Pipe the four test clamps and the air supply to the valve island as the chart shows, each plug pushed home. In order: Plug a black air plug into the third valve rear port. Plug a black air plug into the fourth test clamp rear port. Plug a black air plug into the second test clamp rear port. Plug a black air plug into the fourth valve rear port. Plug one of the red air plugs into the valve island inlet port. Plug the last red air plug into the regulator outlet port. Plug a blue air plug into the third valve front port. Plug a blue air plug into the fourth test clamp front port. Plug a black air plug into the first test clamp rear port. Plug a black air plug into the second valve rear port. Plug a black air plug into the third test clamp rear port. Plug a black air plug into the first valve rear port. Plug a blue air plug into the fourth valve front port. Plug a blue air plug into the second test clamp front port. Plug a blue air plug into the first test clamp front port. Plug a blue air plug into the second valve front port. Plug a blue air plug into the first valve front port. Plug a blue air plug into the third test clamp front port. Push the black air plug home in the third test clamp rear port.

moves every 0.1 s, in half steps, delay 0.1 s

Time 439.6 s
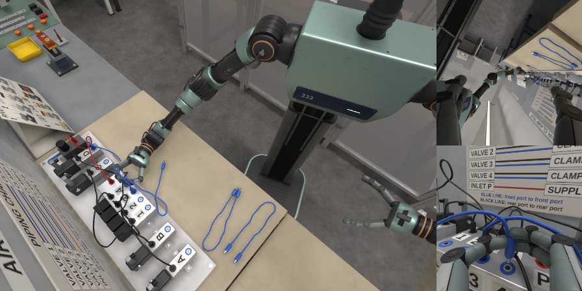C559 R414713332461492408410484540003t500490627i512508631m488512633e491667416 L615679306425535557455536418126t500575645i512426647m488426647e707657335

hold
hold
hold
hold
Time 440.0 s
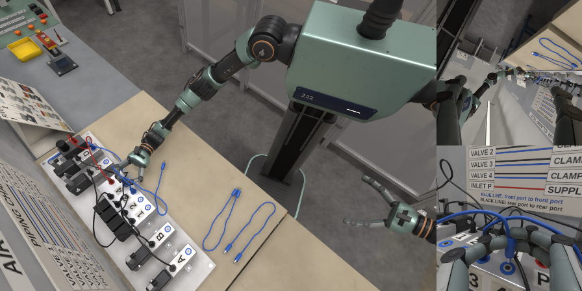C559 R414713332461492408410484540003t500490627i512508631m488512633e491667416 L615679306425535557455536418126t500575645i512426647m488426647e707657335

hold
hold
hold
hold
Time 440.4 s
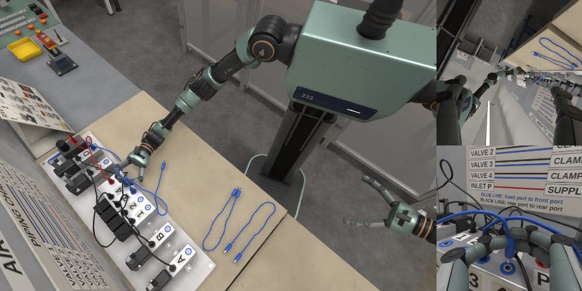C559 R414713332461492408410484540003t500490627i512508631m488512633e491667416 L615679306425535557455536418126t500575645i512426647m488426647e707657335

hold
hold
R498500500502500500500t500515491i500487491m500481488
R498502498502498500500
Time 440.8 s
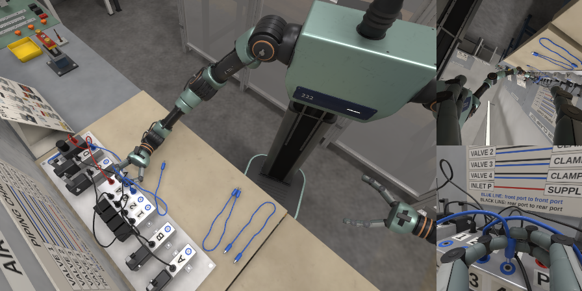C559 R414713332461492408410484540003t500490627i512507631m488512633e491667416 L615679306425535557455536418126t500575645i512426647m488426647e707657335

R498504500t500516490i500486490m500480487
R500506500
R500508502
R500508502
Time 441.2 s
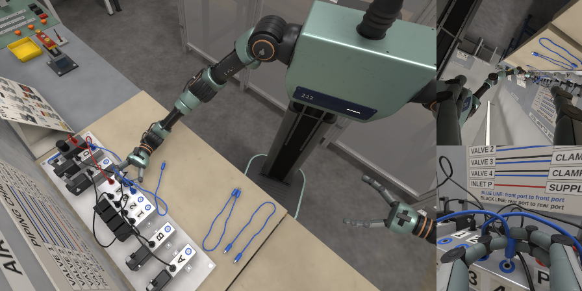C559 R413714332462493408409484539003t500490627i512507631m488512633e490667414 L615679306425535557455536418126t500575645i512426647m488426647e707657335

R500508502
R502512502
R502516502
R498500502
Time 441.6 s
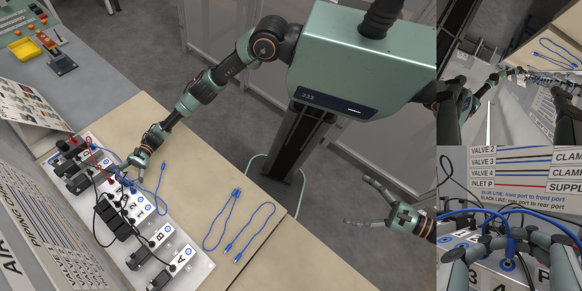C559 R413715332462492408409484539003t500490627i512508631m488512633e490668411 L615679306425534557455536418126t500575645i512426647m488426647e707657335

hold
R500500502
hold
hold
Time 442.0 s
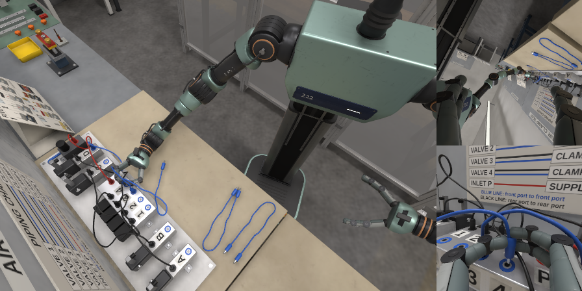C559 R413715331462493408409484539003t500490627i512508631m488512633e490668412 L615679306425535557455536418126t500575645i512426647m488426647e707657335

hold
R500500502
hold
hold
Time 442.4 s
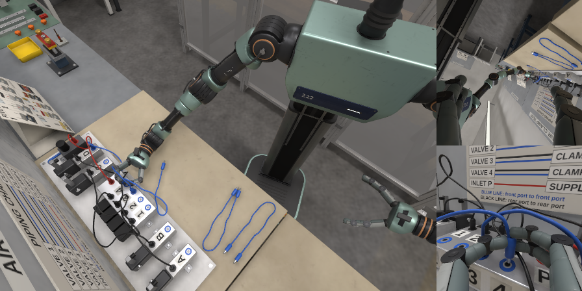C559 R413715332462493408409484539003t500490627i512508631m488512633e490668412 L615679306425535557455536418126t500575645i512426647m488426647e707657335

R503498504
R503496504
R503496506
R503496506
hold
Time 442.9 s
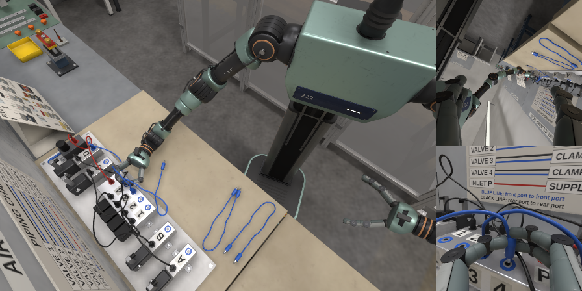C559 R413715332462493408409484539003t500490627i512508631m488512633e490668414 L615679306425535557455536418126t500575645i512426647m488426647e707657335

R503496504
hold
hold
hold
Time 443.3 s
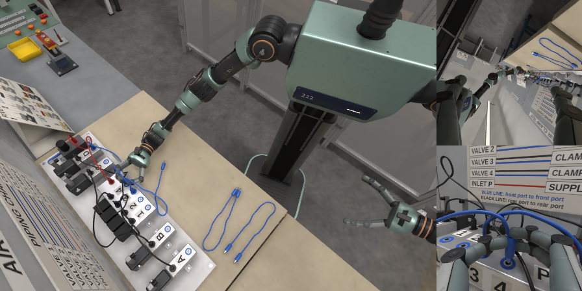C559 R414714332462493408409484539003t500490627i512508631m488512633e491668414 L615679306425535557455536418126t500575645i512426647m488426647e707657335

R502500500
R502504500
R502508502
R500508502
R500510502
